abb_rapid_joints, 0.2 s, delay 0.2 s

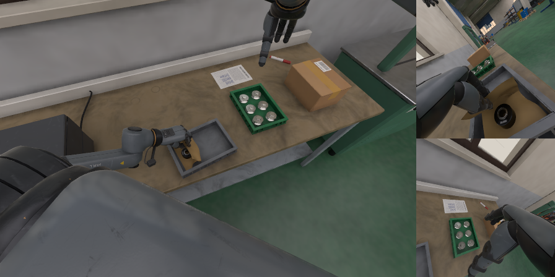R joints 93 36 -63 84 -117 87 -115, 583 65 1266, 0 0 -100, 100 0 0, 96, tips 17 -13 122, 29 106 123, 6 107 125, -18 107 121. L joints -23 66 -31 109 -22 7 61, 401 255 899, 26 -21 -94, -74 58 -34, 0, tips 16 -35 125, 24 -52 125, 6 -51 125, -13 -49 122. Torso joints 806. Camera 111 28 1545, 47 21 -86, 41 -91 0
T_ROB_R: MoveAbsJ [92.7,36.3,-62.8,84.0,-117.0,87.2,-115.0], vmax, fine, tool0;
T_ROB_R: g_MoveTo 96.0;
T_ROB_R: Set_thumb [16.8,-12.7,121.9];
T_ROB_R: Set_index [29.1,106.0,123.5];
T_ROB_R: Set_middle [5.6,107.0,124.6];
T_ROB_R: Set_ring [-18.0,106.8,121.1];
T_ROB_L: MoveAbsJ [-22.9,65.5,-30.8,108.9,-22.1,7.2,60.7], vmax, fine, tool0;
T_ROB_L: g_MoveTo 0.0;
T_ROB_L: Set_thumb [16.4,-35.3,125.2];
T_ROB_L: Set_index [23.9,-51.7,125.3];
T_ROB_L: Set_middle [5.6,-50.7,125.1];
T_ROB_L: Set_ring [-12.7,-49.0,121.8];
Set_torso [806.1];

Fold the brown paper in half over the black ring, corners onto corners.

T_ROB_R: MoveAbsJ [92.8,36.3,-62.7,84.1,-116.9,87.3,-115.0], vmax, fine, tool0;
T_ROB_R: Set_index [29.1,105.9,123.5];
T_ROB_L: MoveAbsJ [12.9,83.7,-66.7,116.7,-7.3,-9.7,67.9], vmax, fine, tool0;
T_ROB_L: Set_thumb [18.5,-56.0,118.2];
T_ROB_L: Set_index [23.0,-41.5,121.7];
T_ROB_L: Set_middle [5.6,-45.6,122.7];
T_ROB_L: Set_ring [-13.1,-47.5,121.2];
Set_torso [805.2];
